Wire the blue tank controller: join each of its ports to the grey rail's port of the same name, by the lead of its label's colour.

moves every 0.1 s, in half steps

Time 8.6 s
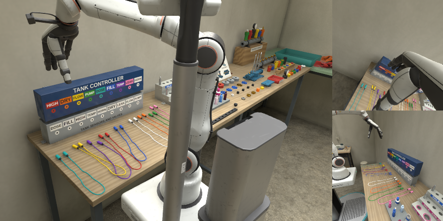C527 R410580471500600501435499576136t521485675i530648677m506649678r482650673l460647646e532545428

R502498501
B497497500
B488489500
B477479500
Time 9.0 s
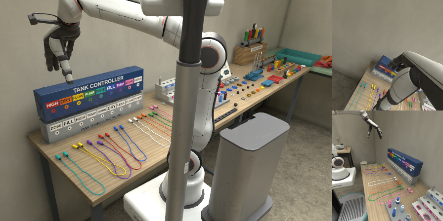C527 R414580470500600500435500576136t521485675i530648677m506649678r482650673l460647646e535545428

R511496500 B467470500
B460464500
B458462500
B458463500
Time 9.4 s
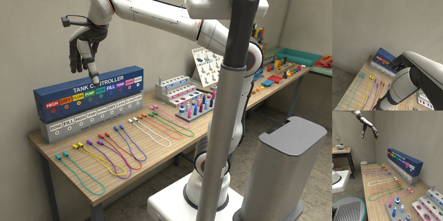C527 R438580467500600501435499576136t521485675i530648677m506649678r482650673l460647646e557545425

B463467500
B470473500
B480482500
B491492500
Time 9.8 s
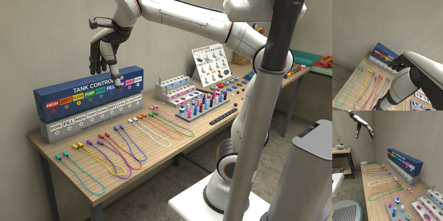C527 R454579465499600501435499576136t521484675i530648677m506649678r482650673l460647646e575545423

hold
hold
R512510513499506502500 B499499500
R529518526498512506500
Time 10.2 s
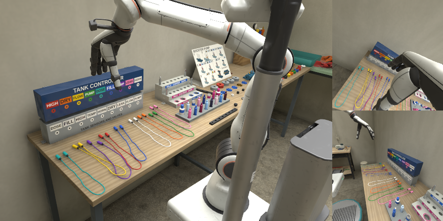C527 R454581467499600500438499578136t521484675i530648677m506649678r482650673l460647646e576545422

R542528537495514507500
R547536545496514505500
R554546557499514504500
R560550561499514504500
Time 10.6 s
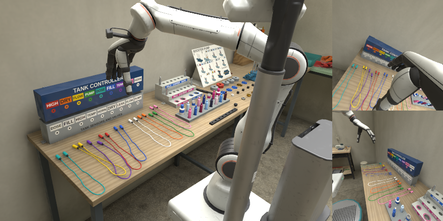C527 R465590477494600498446499584136t521484675i530648677m506649678r482650673l460647646e584546418

R563552564498514506500
R565552565498514506500
R567554566499514504500
R563554564499514504500
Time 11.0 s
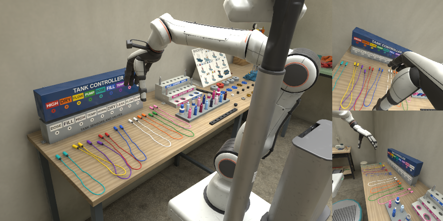C527 R478602491490599495455499589136t521484675i530648677m506649678r482650673l460647646e589548410

R558550561499514504500
R552544554499514502500
R543536544499516502500
R537532538500516504500
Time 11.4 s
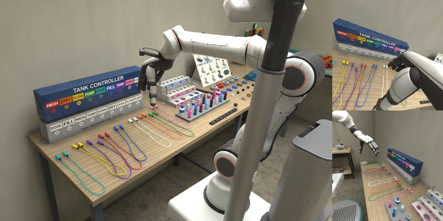C527 R488611502486599494465500594136t521484675i530649677m506649678r482650673l460647646e588549405

R528524528500514504500
R521516519499512502500
R511508511500508500500
hold
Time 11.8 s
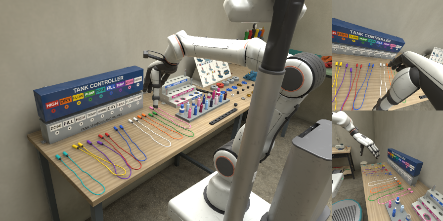C527 R492615505483598495472500596136t521484675i530649677m506649678r482650673l460647646e587549403

R502498501
R502498501500500500500
hold
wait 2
Ri499500500m500490500r500498500
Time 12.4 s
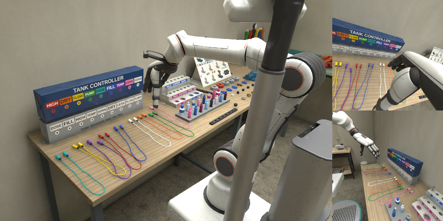C527 R492614505484599495472500596136t521484675i530649677m506649678r482650673l460647646e587549403

Ri496500500m500454491r500472500l501489505
Ri493500500m501423461r501427480l505450508
Ri493500499m503432436r503415438l510415480
Ri497500500m498466448r503446427l509426438
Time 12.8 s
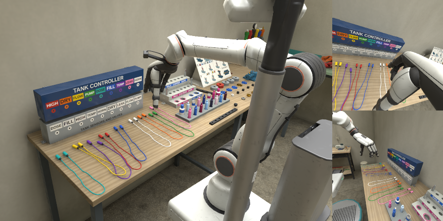C527 R492614505484599495472500596102t521484675i526643679m507573638r484572646l464588651e587549403

Ri497506498r502484453l506467436
R500500500i498504499m501499495r501499486l501496466
Rm501499492r501500497l500503491
Rt500502501i499498501m501499493r500501494l500501496
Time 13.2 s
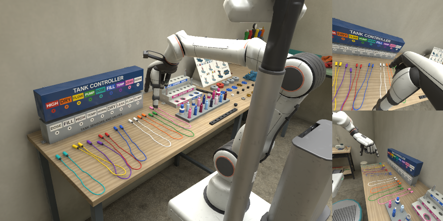C527 R492615505484599495472500596099t521484675i522648676m508562611r486556599l470555588e587549403

R496504499501506503500t500508502i500493502
R493510497500512504500t500511501i500487502l500500498
R489514496500512506500t500513501i500489501
R486516497502514507500i500492499
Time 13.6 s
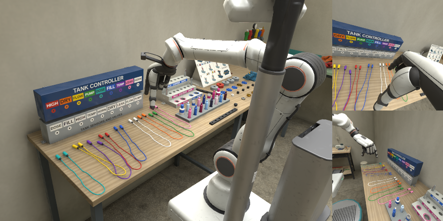C527 R490616505480598496478499598082t522495676i522634679m509562606r486557594l470556585e588549404

R484516496502514505500i500492499
R484518496500514504500i500491499
R481522495502512507500t500502498i500489500
R479524494502512507500t500508499i500488500
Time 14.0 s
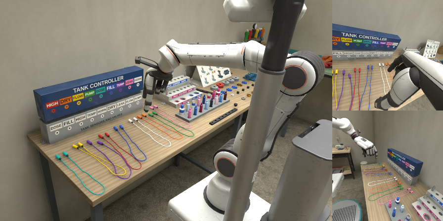C527 R486620504476597500488497599070t522501677i522623678m509562606r486557594l470556585e589549406

R477526493500514504500t500510500i500487495
R474528495500514504500t500511500i500488488
R472530494502514507500t499511500i501488480
R472532494502514507500t500510499i502490485
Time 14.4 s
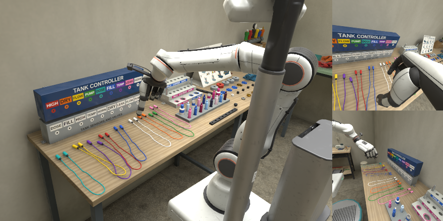C527 R480626503472596503499496600047t522515677i522604665m509562606r486557594l470556585e587548411

R471532493502514507500t500509494i502490492
R471532493500512506500t501510486i502490498
R471532493500512506500t501511479i501489499
R469534492502514505500t501510484i500495500
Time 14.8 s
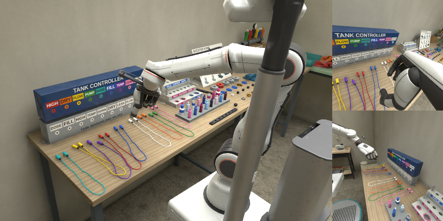C527 R473634502468594507509496600025t523530662i525591657m509561606r486557594l470556585e582546416

R469534492502514505500t501510492i500495500
R471532493500514506500t501508498
R470532495500514506500t501506500
R470532495502512507500t501504500
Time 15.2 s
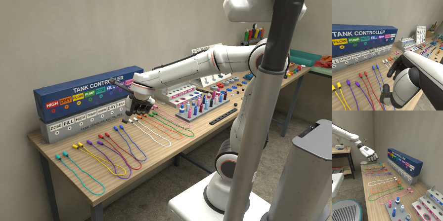C527 R466641500465593511520496598012t524540654i525587657m509561605r486557594l470556585e573545422

R471534493502512507500t500503500
R471534493502514507500t500504500
R472536496500514506500t500504500
R474536496500512506500t500501499i500498499
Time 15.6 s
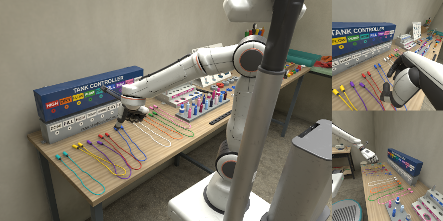C527 R459649499462591516530496595008t524545655i525587657m509561605r486557594l470556585e563545426

R473536498502512507500t501506498i502492497m500501497r500500497l500500497
R473536498502514507500t500500499i500499500m500501500r501500500l501500500
R475536499500514504500t501505498i501496498m500500498r500500498l501500499
R475536499500512504500t500499501i499504501m500500502r500500502l500500501
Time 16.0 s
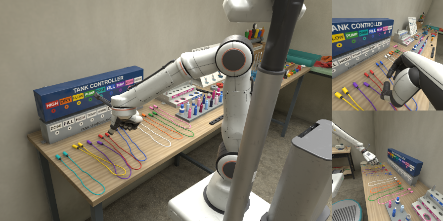C527 R452657499460589520540497592003t525548653i526583656m509562604r486557593l470556584e551546429

R478538502502514507500l500500501
R479536505502514507500
R482534504500512506500
R483534504502512507500
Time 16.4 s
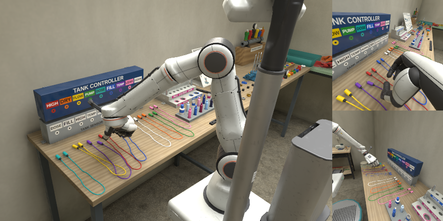C527 R447665500458587525549499587005t525547654i525586656m509562605r486557594l470556585e540549432

R487532506502512505500
R487530506500510504500
R489526507499506504500
R493524508
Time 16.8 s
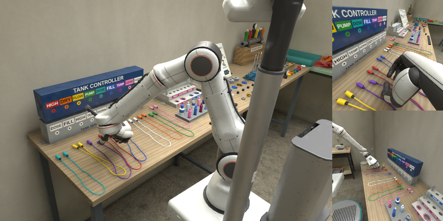C527 R443672502457586529556500583005t525547654i525586656m509562605r486557594l470556585e531553433

R493520508
R495518507
R495516507
R498514506
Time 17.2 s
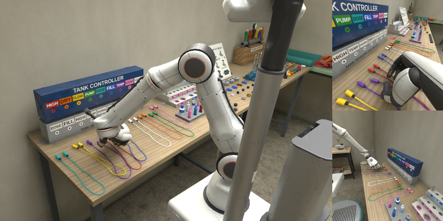C527 R441677503457586528556500583005t525547654i525586656m509562605r486557594l470556585e527555435

R498510506
R499508504
hold
hold
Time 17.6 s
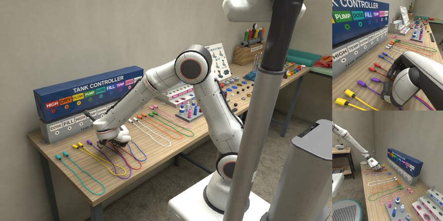C527 R440679504457586528556500583005t525547654i525586656m509562605r486557594l470556585e525556436

R503498499
hold
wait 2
R504496501
hold
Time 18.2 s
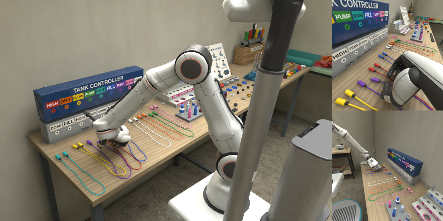C527 R441679504457586528556500583005t525547654i525586656m509562605r486557594l470556585e526556436

hold
hold
R490502509502498501500
R476506519
R470512523500498500500
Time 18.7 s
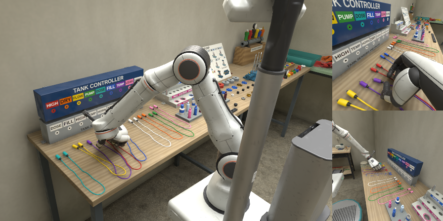C527 R438679506457586529555500584005t525547654i525586656m509562605r486557594l470556585e523557437

R471514521500498500500
R478518518500496500500
R489520511
R498520506
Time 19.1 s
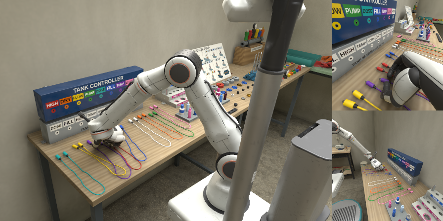C527 R433684510457586527553500585005t525547654i525586656m509562605r486557594l470556585e518561439

R500514500
R503508499
Rt499500501
hold
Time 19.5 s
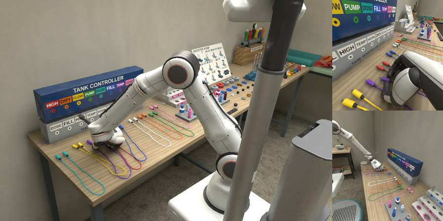C527 R432686510456586528553500585005t525548654i525586656m509562605r486557594l470556585e517562440

Ri500500501
hold
Rt499501501i500499501
Rt499504501i500496501
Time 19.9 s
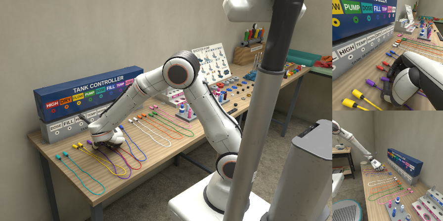C527 R432686510456586527553500585004t525548654i526586656m509562605r486557594l470556585e517562440

R504504500i500495500
Rt499504500i500495500
R504504500t499499500i500499500
Rt500504498i501495498m500500499r500500498l500500499
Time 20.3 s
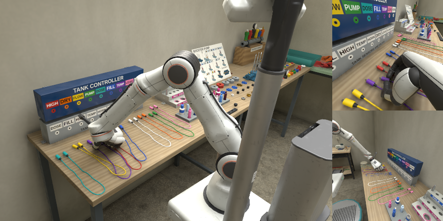C527 R432685510456586527553500585000t525551655i526582657m509562605r486557594l470556585e517562439

Rt500509495i502491495m500500495r500500496l501500496
R507494498t500513494i502487493r500500496
R508484497m500500495r500500496l501501496
R510472495t501511496i502490495m500500496r500500496l501501496
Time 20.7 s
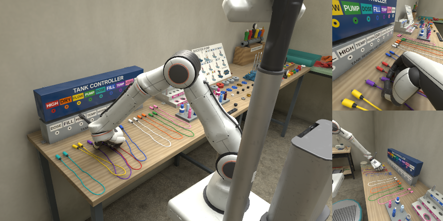C527 R433684509457586527553500585000t525552654i526580656m509562600r486557589l470556581e518561439

R513464494t500507497i501494497m500500496r500500496
R517456494t501505498i501495498m500500496r500501496l500501497
R521452491m500500496r499501496l500501497
R528446489500502500500m500500496r499501496l500501497
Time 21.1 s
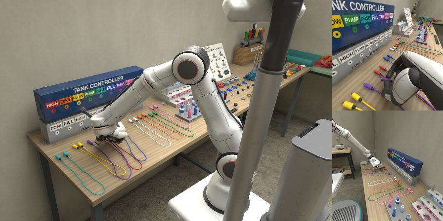C527 R436676508456586528553500585000t525552654i526580656m509562594r486557584l470557576e525557437

R532442489500504500500m500500496r499501497l500501497
R537434486500506500500m500501497r500502497
R542430484500506500500t500507497i501493496m500502498l500501498
R551426485t500508497i501492496m500502498r500502499
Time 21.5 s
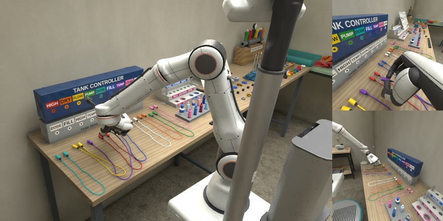C527 R444662505457586529556500583000t525552654i526580656m509563590r486559580l469559573e537550433

R559422490500504500500t501510496i502490495r499502499
R573426500498506499500t501511495i502489494r499502499
R581434507498506499500t501512495i502488494
R585442517500504500500
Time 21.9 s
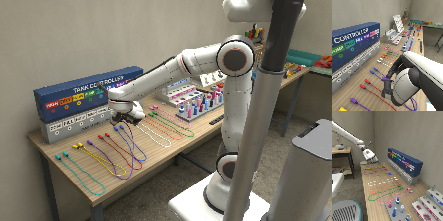C527 R458647504458586530559500581000t524552654i526580656m509564589r485561580l469559572e556545428

R590452528500504500500t502513494
R591464541501506498500
R587472552501506498500
R576484565500506500500
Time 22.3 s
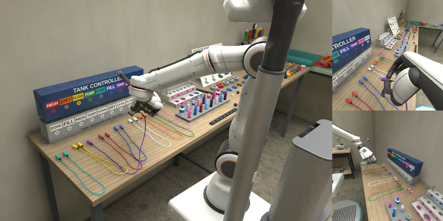C527 R478638512459586531561500580000t525553654i526580656m509564589r485561579l469559572e572545422

R567494579500506500500
R538502591501506498500
R506506598503506499500
R474510597503506499500
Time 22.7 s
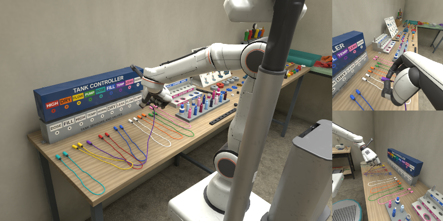C527 R486638531459586532563501578000t525553654i526580656m509564589r485561579l469559572e568545423

R454512594503506499500
R443512588503506499500
R436512585503506499500
R435512580504506501500
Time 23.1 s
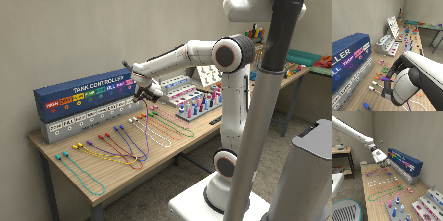C527 R475641550462586533566501575000t525553654i526580656m509564589r485561579l469559572e551547438

R437512577504506501500
R442510570
R448508564
R457508552
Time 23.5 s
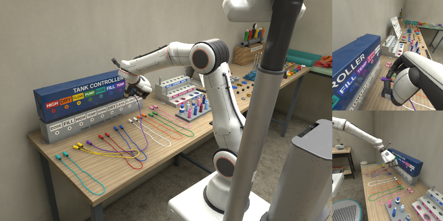C527 R462643566463586534568500573000t525553654i526580656m509564589r485561579l469559572e538554451

R463506542
R469504531
R476504523501502503500
R487502512t501511495
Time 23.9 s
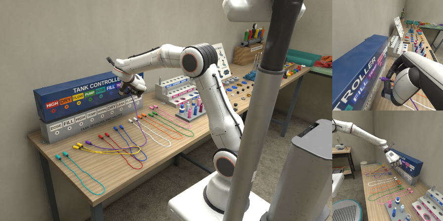C527 R455644573463586535568500573000t525553654i526580656m509564589r485561579l469559572e531559457

R497500503502500501500t501509496i502491496
hold
Rt500505498i501494498r500501499
hold
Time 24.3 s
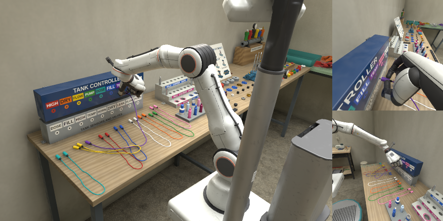C527 R455645574463586535569500573000t524552654i526580657m509564589r485561579l469559572e531560458

Ri501494497
R499498504t501508496i502491495m500500501r500500501
R493498512500502500500t501511495i502489494
R492500516
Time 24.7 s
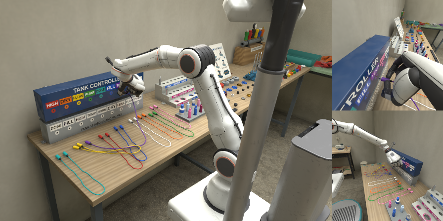C527 R454645575463586536569500572000t524552654i526580656m509564589r486561580l469559572e530561459

R490498515t502512495i502489494r500500499
R489496513m500500499
R486494508
R482492508t502514493i502487493
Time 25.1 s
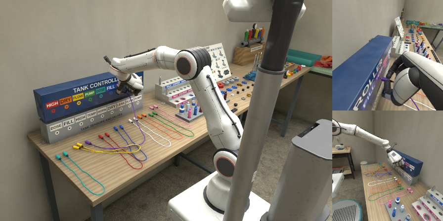C527 R451644578463586536569500572000t524553654i526580656m509564589r486561579l469559572e528563461

R479494509t503516492i503484491
R481496510t505518491i504482490
Rt506520490i504479488
R490498505t506522488i505477486
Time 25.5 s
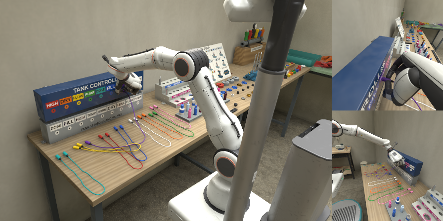C527 R449644579463586536570500572000t521553654i526580657m509564589r486561579l469559572e526565462

Rt506523487i505476485
R492496503
hold
R493496502t506521489i505478487
R496496500t505517492i503482490m500500499r499501499l500501499
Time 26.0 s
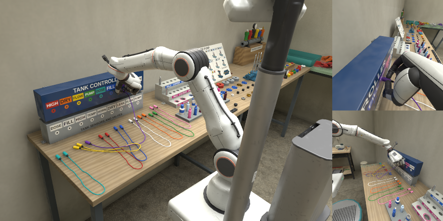C527 R449644579463586536570500572000t521554654i526580657m509564589r486561579l469559572e526565462

R499496497t505512495i503486493r499501498
R500496496t504508497i502490495
R503496493t503505498i500493496
R510496485t502504498i500494497r500500501l501500501
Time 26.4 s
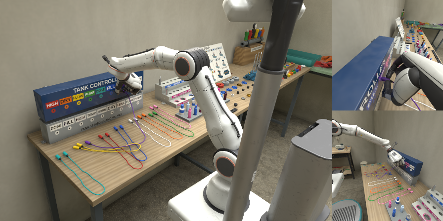C527 R450644578463586536569500572000t524553654i526581657m509564588r485562578l468560571e527564461

R515498482t501503499i500495498m500500501
R514498486t499502499i500496498m500500502r500499501l501499502
R507500492500500500500m500499503r500499502l501498502
Rt499502499m500499504r500498503l501498503
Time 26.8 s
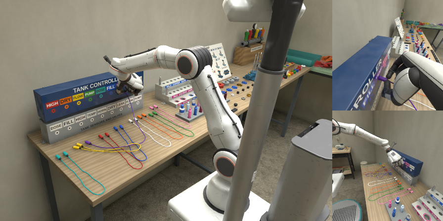C527 R452644577463586536569500572000t524553655i526580657m509563590r486561581l469558573e528562460

Ri501497499m500499504r500499504l501499503
Rt500501499i500498499m500500502r500500501
Rt500501500i500499500m500500498r500501498l500501499
Rt500499500i500501500
